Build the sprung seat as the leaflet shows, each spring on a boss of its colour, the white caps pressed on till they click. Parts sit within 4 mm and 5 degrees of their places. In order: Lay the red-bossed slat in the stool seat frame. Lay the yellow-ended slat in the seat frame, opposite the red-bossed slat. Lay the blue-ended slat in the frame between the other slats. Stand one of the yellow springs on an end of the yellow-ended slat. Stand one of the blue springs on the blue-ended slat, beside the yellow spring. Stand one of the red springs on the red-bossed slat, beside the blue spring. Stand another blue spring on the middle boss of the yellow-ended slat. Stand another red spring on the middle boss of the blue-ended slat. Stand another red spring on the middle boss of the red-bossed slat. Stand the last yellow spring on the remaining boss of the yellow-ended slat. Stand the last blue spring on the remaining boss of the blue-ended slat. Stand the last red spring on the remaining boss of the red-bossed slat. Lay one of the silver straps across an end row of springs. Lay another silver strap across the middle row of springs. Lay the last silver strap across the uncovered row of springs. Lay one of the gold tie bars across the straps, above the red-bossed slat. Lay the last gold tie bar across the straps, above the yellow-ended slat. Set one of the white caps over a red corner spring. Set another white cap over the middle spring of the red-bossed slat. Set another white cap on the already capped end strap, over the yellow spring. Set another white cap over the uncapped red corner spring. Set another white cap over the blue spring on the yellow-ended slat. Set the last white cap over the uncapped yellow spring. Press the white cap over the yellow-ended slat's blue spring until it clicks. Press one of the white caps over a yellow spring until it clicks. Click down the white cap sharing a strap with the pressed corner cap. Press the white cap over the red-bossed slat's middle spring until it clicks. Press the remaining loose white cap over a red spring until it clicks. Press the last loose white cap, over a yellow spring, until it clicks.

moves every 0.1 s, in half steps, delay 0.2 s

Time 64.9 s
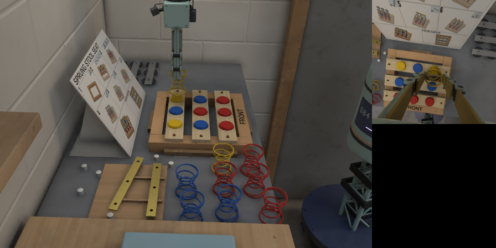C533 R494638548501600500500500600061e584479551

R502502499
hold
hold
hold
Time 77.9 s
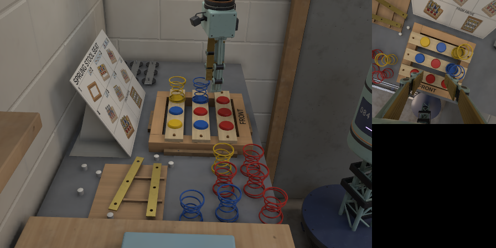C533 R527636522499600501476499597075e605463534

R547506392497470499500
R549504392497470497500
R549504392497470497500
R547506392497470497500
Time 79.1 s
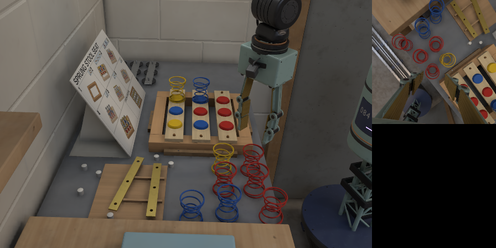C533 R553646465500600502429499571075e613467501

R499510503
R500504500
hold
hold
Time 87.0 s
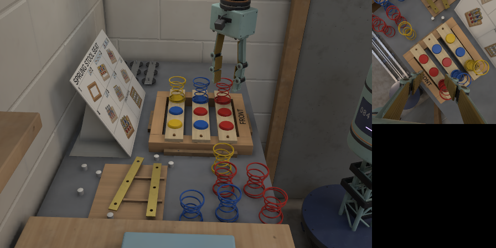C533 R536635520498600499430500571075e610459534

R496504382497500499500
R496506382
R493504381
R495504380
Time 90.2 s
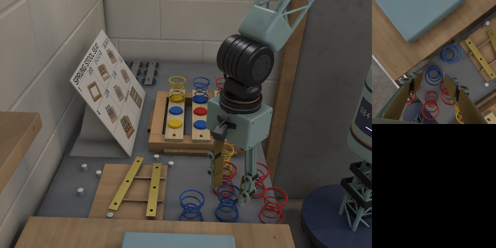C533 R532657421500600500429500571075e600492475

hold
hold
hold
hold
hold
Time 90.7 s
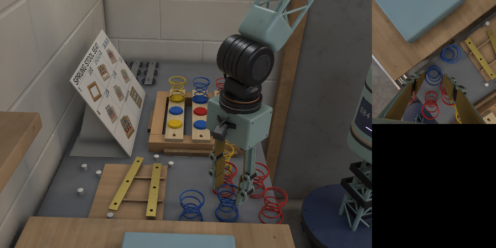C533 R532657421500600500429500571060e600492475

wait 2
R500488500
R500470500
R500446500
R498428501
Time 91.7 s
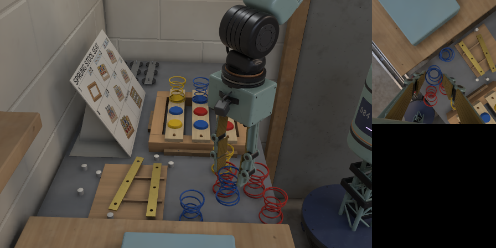C533 R531638423499600499429500571060e606482482

R470450584
R466472596
R462494602
R462502604
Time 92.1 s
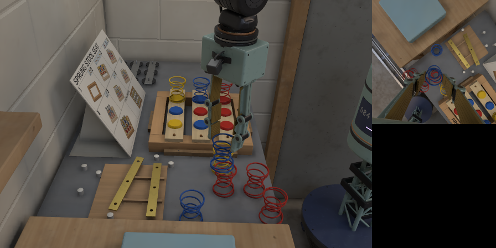C533 R526626439500600499429501571060e607474494

R462504604
R464506603
R462504604
R462504604
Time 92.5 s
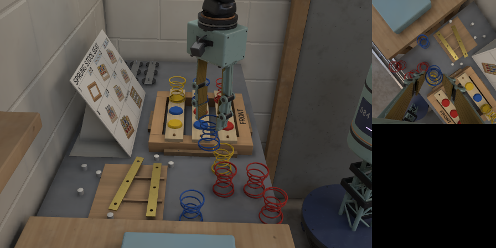C533 R518626460500600499429501570060e603472505

R464504603
R465504601
R463504601
R462504602
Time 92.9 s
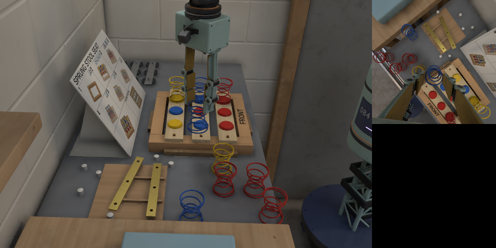C533 R511627482501600499429501571060e598472516

R462504604
R462504604
R463504601
R465506599
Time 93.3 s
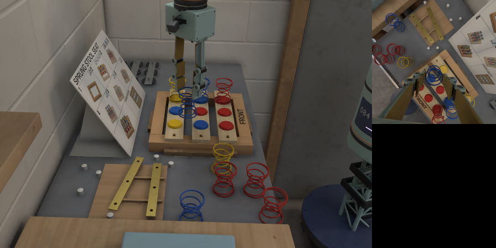C533 R503628503501600499429501570060e594473528

R469510593
R473516581
R479532557
R487548533
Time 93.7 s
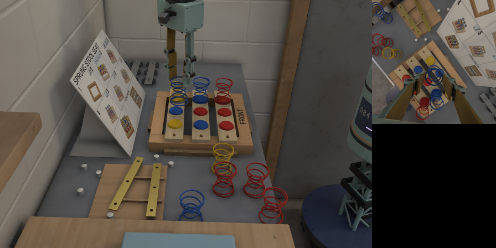C533 R496630523501600498429502571060e589475538

R494548513
R499534503
R502516499
R501508497
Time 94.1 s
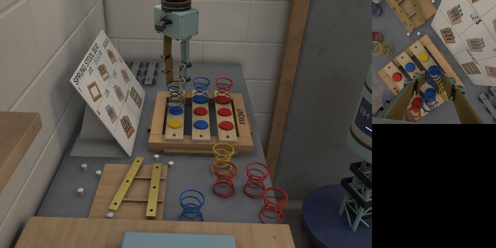C533 R494639527501600500429501571060e584480540

hold
R500500500
R500500500
hold
hold
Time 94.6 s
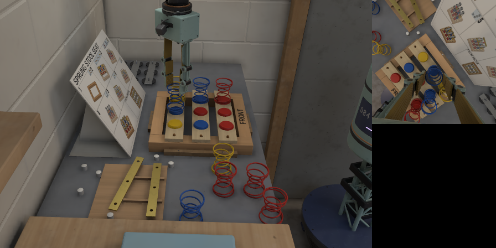C533 R494640527500600500429500571060e584480539

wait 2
R502502499
R502506499498500501500
R502510499
R501510502
R501512502
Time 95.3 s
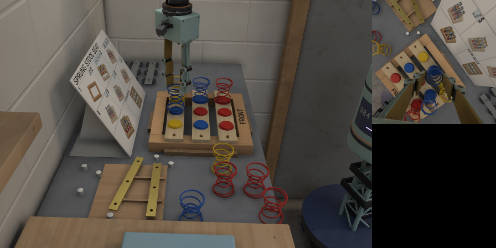C533 R495641527500600499429500571060e584480539

R500510500
R500508500
R500504500
hold
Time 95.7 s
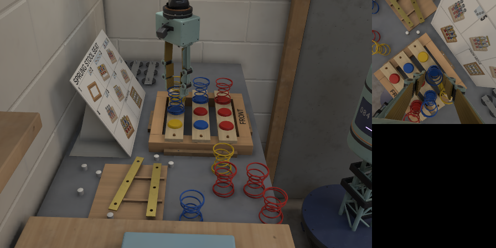C533 R495643527500600499429501571060e583481539

hold
hold
R500500500500500500515
hold
hold
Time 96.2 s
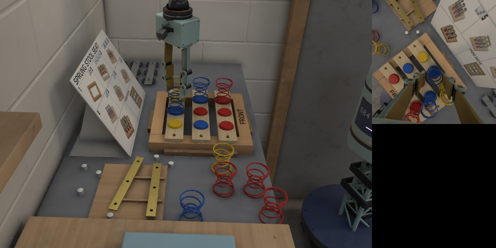C533 R495644527500600499429501571060e583481539

hold
hold
hold
R500484500
R502468495
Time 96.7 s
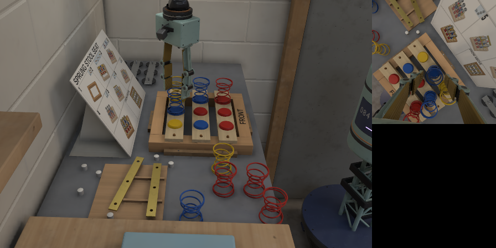C533 R495644527500600499429501571075e583481539

R509456479
R518460457
R530476431
R540492412
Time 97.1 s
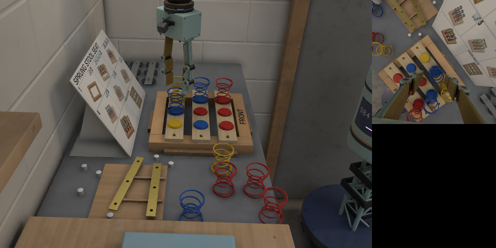C533 R496636523499600499429500571075e587477538

R544504400
R546504395
R546504391
R546506391499500498500
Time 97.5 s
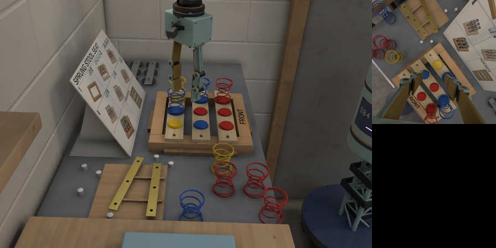C533 R505636503499600500429500571075e592474526

R549506392
R547506392
R547506392
R547504392
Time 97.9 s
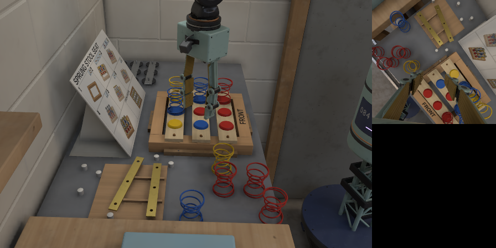C533 R515637481499600501429499571075e597474513

R547504392
R546504395
R544508400
R538514413497500499500
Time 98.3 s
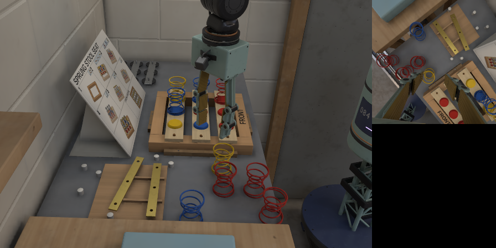C533 R525638458499600501429499571075e602475500

R528534438
R517552461
R506550483
R500534496
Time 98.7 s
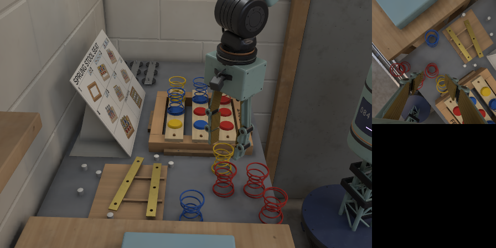C533 R531644444500600501429499571075e603479491

R501518502
R501512502
hold
hold
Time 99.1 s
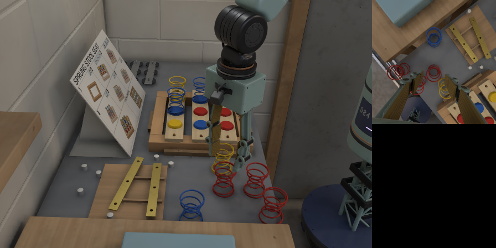C533 R531650444500600500429500571075e601482490

hold
R500514500
R500528500
R500536500
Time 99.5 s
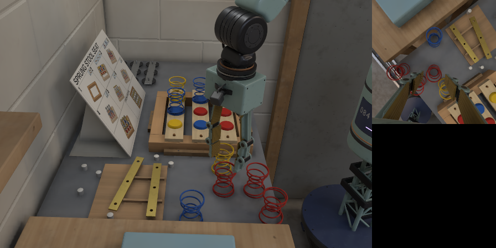C533 R531650444500600500429500571075e601482490

R500530500
R500520500
R500512500
hold
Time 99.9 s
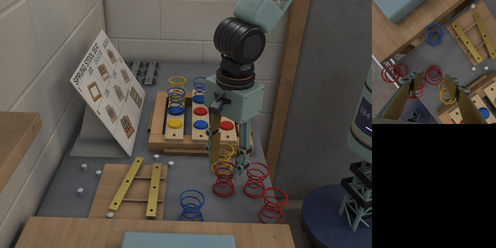C533 R531657444500600500429500571075e598485488

R500500500500500500481
hold
hold
hold
hold
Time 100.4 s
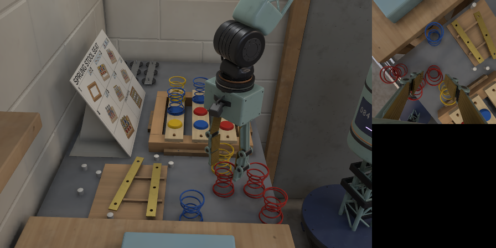C533 R531657444500600500429500571070e598486488

hold
hold
hold
R500488500
